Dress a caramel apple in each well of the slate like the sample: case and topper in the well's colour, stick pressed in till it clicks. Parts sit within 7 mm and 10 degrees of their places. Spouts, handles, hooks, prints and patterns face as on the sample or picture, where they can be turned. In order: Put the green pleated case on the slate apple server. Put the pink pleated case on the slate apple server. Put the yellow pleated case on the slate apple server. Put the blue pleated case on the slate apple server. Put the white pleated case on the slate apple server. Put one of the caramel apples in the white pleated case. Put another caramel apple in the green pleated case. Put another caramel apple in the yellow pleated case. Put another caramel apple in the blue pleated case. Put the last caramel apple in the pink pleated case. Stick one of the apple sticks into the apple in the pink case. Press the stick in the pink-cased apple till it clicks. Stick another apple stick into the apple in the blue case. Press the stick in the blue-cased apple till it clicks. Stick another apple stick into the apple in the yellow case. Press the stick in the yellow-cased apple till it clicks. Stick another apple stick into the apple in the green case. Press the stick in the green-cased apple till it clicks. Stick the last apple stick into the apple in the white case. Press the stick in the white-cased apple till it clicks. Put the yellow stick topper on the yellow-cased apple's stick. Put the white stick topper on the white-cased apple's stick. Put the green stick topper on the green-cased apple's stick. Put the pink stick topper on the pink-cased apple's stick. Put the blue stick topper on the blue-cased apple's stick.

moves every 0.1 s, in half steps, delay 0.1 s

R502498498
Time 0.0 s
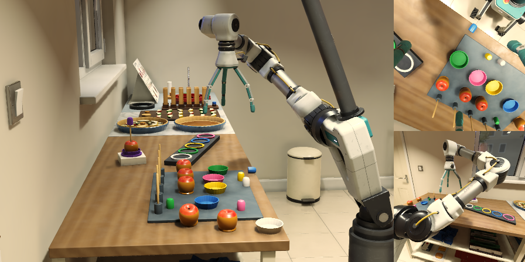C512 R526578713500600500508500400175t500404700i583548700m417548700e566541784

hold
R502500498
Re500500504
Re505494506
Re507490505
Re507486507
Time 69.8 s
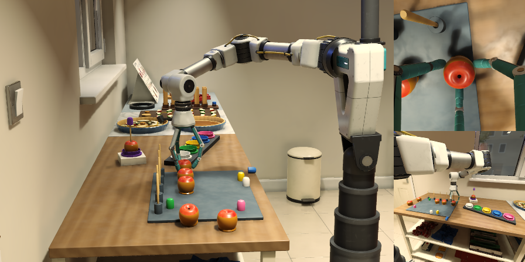C512 R487629707500600500560500580053t500466700i529517700m472516700e547529767

Rt500510497i488493496m510494497
Ri488493497m510494497
hold
hold
R502482498
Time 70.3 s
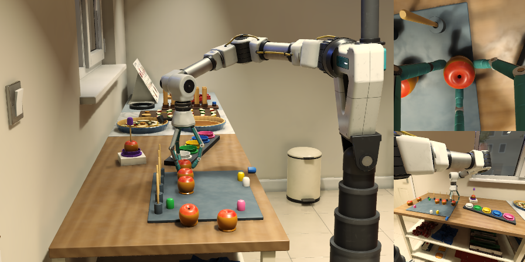C512 R487629707500600500560500580051t500468699i528517699m473516699e547529767

R502464502
R499438514
R499420530
R498416560
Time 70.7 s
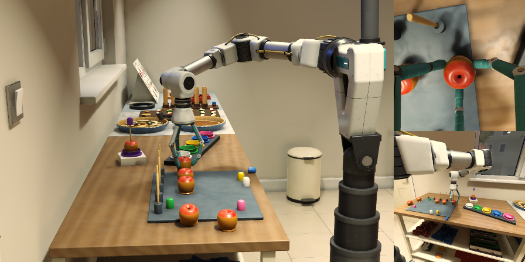C512 R487624708500600500560500580051t500468699i528517699m473516699e549527769

R496422587i490492498e546476544
R495442611e555486549
R494460623e557492549
R493478629e555502545
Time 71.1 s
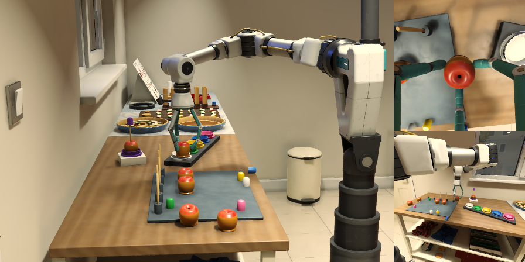C512 R486613721500600500560500580051t500468699i528516700m474516699e557524776

R493494631e546508538
R492508625
R493516613
R496522587
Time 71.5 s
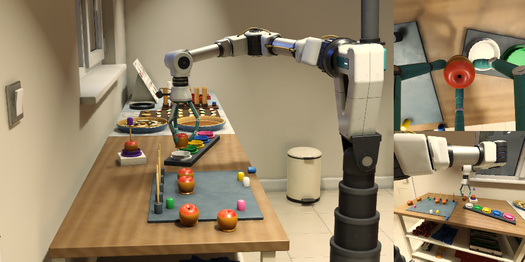C512 R484612742500600499560501580051t500468699i528516700m474516699e564525782

R500522558
R501516530
hold
hold
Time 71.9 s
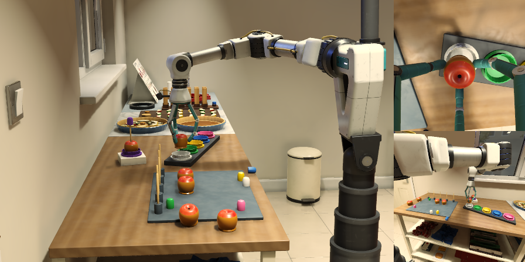C512 R484616751500600500559500580051t500468699i528516700m474516699e566527783

Rt500508499i488492497
hold
hold
R502508498
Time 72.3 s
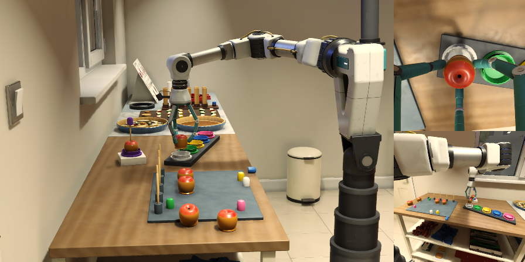C512 R484616752500600500560500580051t500468699i528516700m473515699e566527783

R502522498
R502536498
R502544498
R502540498
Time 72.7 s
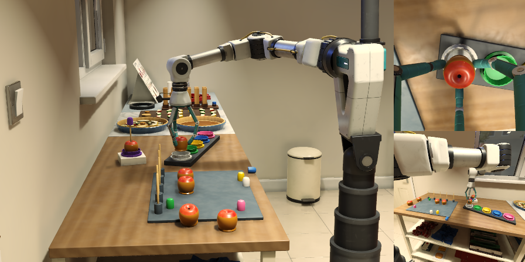C512 R484620752500600500560500580051t500468699i528516700m473515699e565528783

R502532498t500506499i492494498m507496499
R502520498t500502500i497498500m502499500
Rt500499500i501500500m499500500
Rt500499500i501501500m499500500
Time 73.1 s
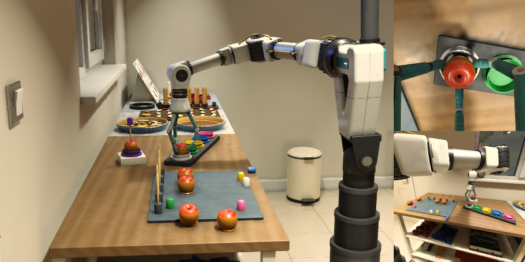C512 R483626752500600500560500580052t500467700i529516700m473516700e565530782

Rt500498500i501501500m499501500
Rt500498500i502501500m498501500
Rt500495500i505503500m495503500
Rt500495500i505503500m494503500
Rt500496500
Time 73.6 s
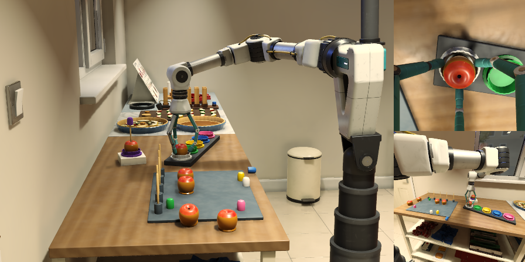C512 R483626752500600500560500580062t500462700i533519700m469518699e565530782

hold
Rm499501500
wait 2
R504480498
R504462496t500497500i502501499m498501500
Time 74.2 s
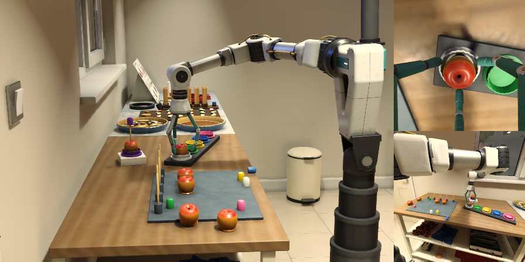C512 R484626752500600500560500580068t500460700i535520700m465520699e565530783

R504438480i503501499m497502500
R506428455i502501500e498472496
R506434419
R509450389
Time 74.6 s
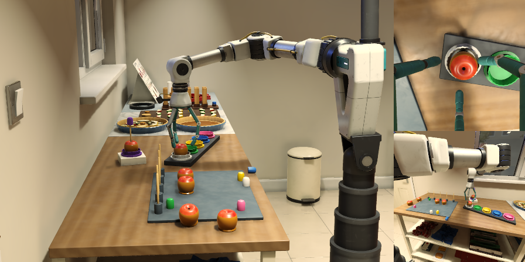C512 R484616746499600500560501580073t500457699i537521700m463522699e565526782

R511466368
R512478358
R512488354e443486451
R512494352
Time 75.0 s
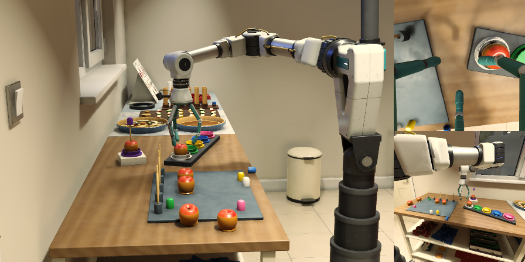C512 R485612726500600500560500580074t500457699i537521700m463522699e557524776

R512496352
R514498352
R514500352
R514506354
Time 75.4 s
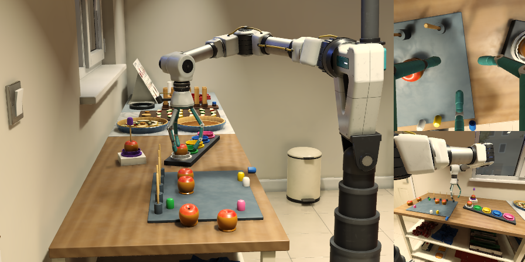C512 R487612703500600500560500580074t500457699i537521700m463522699e547522766

R512514360e438502420
R512520372e444506423
R508526401e458506438
R507526433e472516459
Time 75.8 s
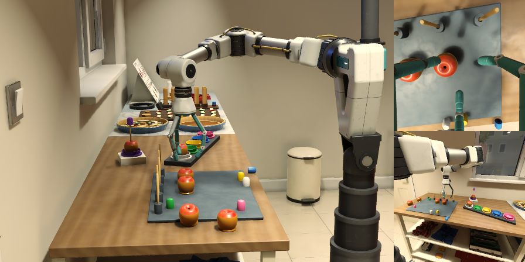C512 R488615683500600500560500580074t500457699i537521700m463522699e538522754

R505520465e486512479
hold
hold
hold
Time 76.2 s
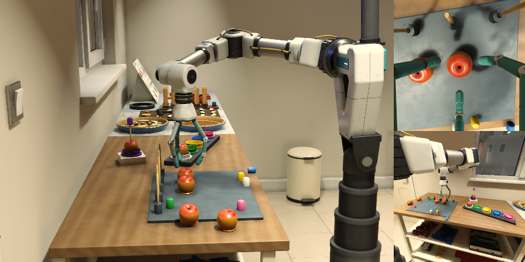C512 R489618679500600500560500580074t500457699i537521700m463522699e536523751

hold
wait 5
R504512500
R506528499t500503500i497499500m502498500
R506544499t500505500i495498500m504497500
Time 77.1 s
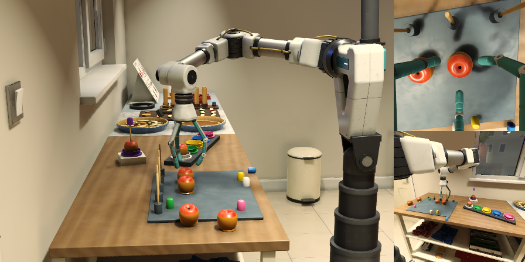C512 R489620679500600500560500580072t500458700i537521700m463521699e536524751

R504552500t500501500i499499500m501500500
R502548498t500505499i494496499m506497499
R502540498t500502500i499499500m502499500
R504526498t500504499i495497499m504497499
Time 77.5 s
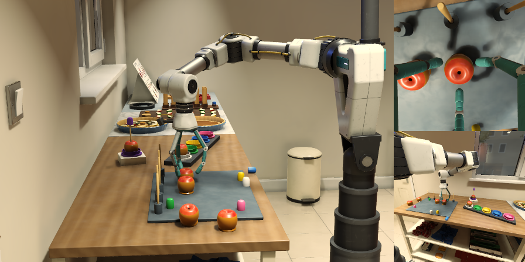C512 R489627679500600500559500580061t500463699i531518699m468519699e535528750

Rt500499500i501501500m499500500
hold
Rt500502501i498499501m501499501
Rt500504501m504498501
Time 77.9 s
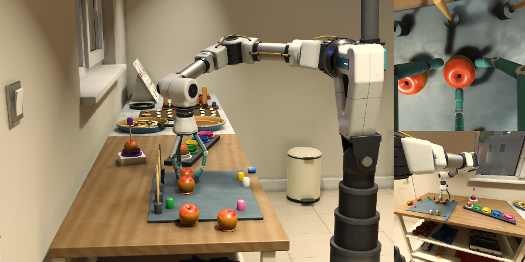C512 R489629679500600500559500580060t500463699i531518699m468518699e535529750

Rt500504500i496497500
Rt500505500i495497500m505498500
Rt500501500i499499500m505497500
Rm505497500
Rt500505499i494496498m505497499
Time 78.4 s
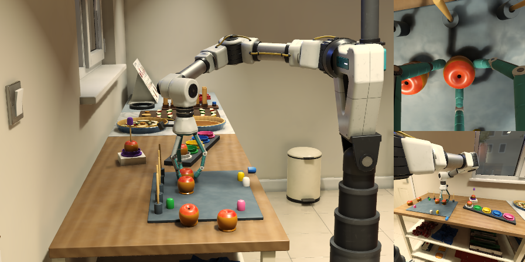C512 R489629679500600500560500580053t500466700i529517700m473516700e535529750

Rt500510498i487493497m508495497
Rt500511498i487493497m509495497
Rt500509498m510494497
Ri489492497
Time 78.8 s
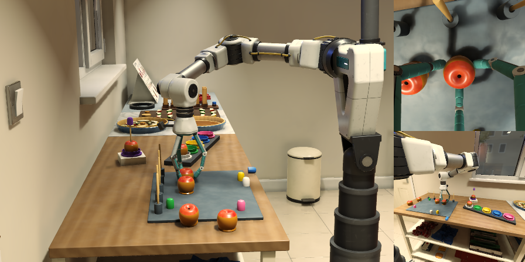C512 R489629679500600500560500580050t500468699i527517700m474515699e535529750

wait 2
R502480498
R502460498
R500426500500502500500
R501402508
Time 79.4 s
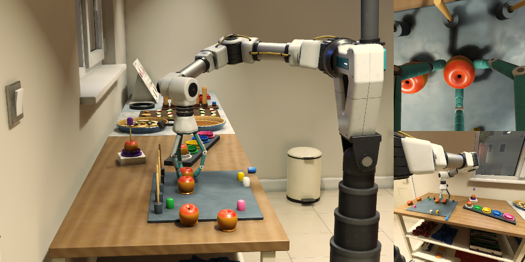C512 R489626679500600500560500580050t500468699i527517700m474515699e536527751

R504394536500504500500
R505402568500504500500e544456558
R504426602500506500500
R506450622500506500500
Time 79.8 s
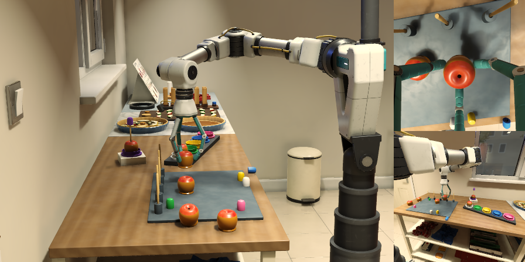C512 R489611685499600500561501579050t500468699i527517700m474515699e541520758

R505474634500506500500i489491497m510495497
R504486640500506498500
R504492642502506500500
R504496642502506500500e571510569
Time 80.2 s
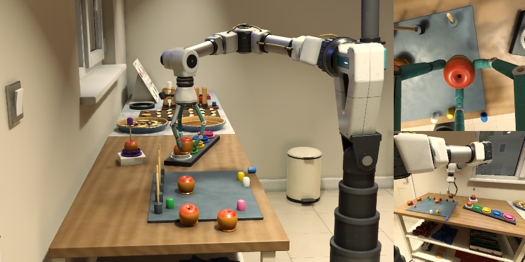C512 R489607706500600499564501577050t500468699i528516700m474515699e552521771

R506496642502506500500e575508565
R506496642502506500500e570510557
R506496642502506500500e567514552
R506498642e565514546
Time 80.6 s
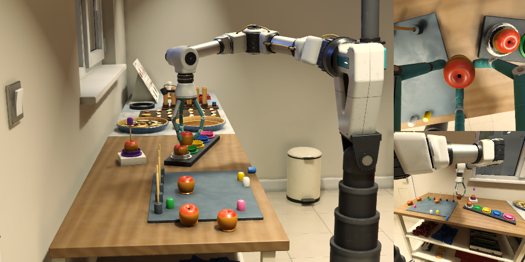C512 R490607729500600500566500575050t500468699i528516700m475515699e563522781

R504496642500506500500e562514542
R506498642500506500500e558514537
R506500642502506500500m509494498
R506506638502506500500
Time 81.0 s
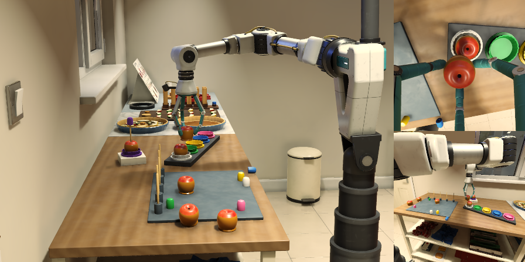C512 R490607751500600499568501573050t500468699i528516700m475515699e573524787

R504522624
R504538606502506500500
R503546570
R504546538
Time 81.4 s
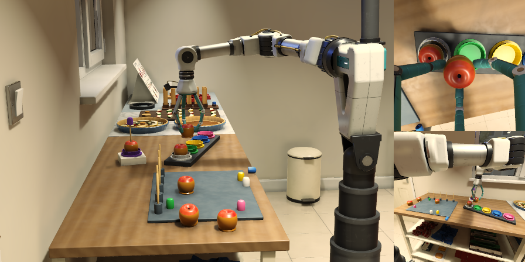C512 R490611770500600500570500571050t500468699i528516700m474515699e577527790

R503532512
hold
R504504498500500502500
hold
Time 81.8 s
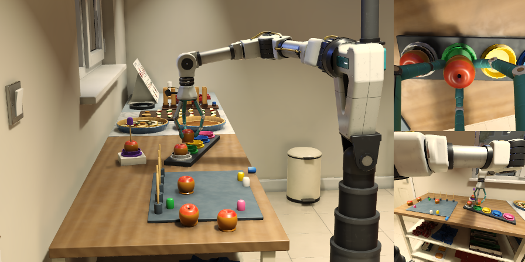C512 R490617774500600500571500570050t500468699i528516700m474515699e577528790

hold
R502496498
hold
hold
R502508498
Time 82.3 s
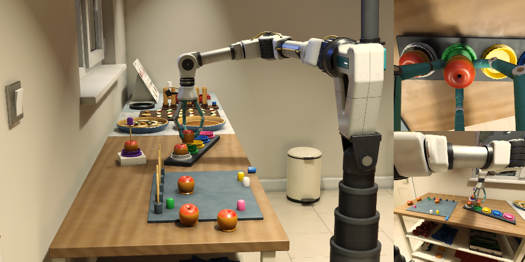C512 R490617774500600500571500570050t500468699i528516700m474515699e578529790

R502522496
R502536496i489492497m508494498
R502542496
R504538498
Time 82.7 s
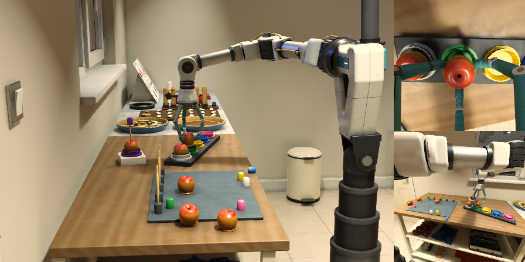C512 R490622774500600500571500570050t500468699i528516700m474515699e577530790

R504530498t500507499i491494498m506495499
R504518498t500502500i497498500m502499500
R502508498t500499500i501500500m500501500
Rt500499500i501500500m499501500
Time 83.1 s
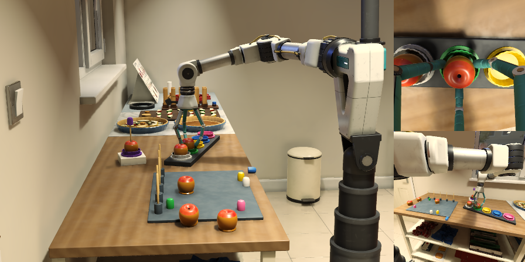C512 R490626773500600500571500570052t500467700i529517700m473516700e576531789

Rt500498500i502501500
Rt500498500i502501500m498501500
Rt500495500i505502500m494503500
Rt500495500i505503500m493504500
hold
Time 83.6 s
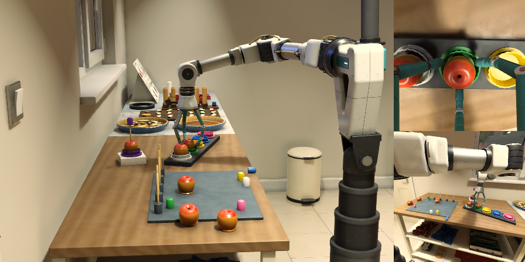C512 R490626773499600500571500570064t500461700i534519700m467519700e576531789

hold
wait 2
R504480498
R504458496t500497500i502501500m498501500e504486502
R503428488i503501500m497502500e504476502
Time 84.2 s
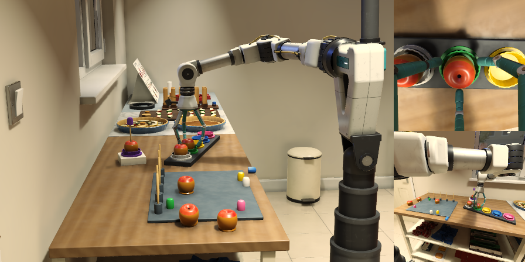C512 R490625774500600500571500570068t500460700i535520700m465520700e577531790

R501408472t500497500
R502418436
R500442398
R501468367
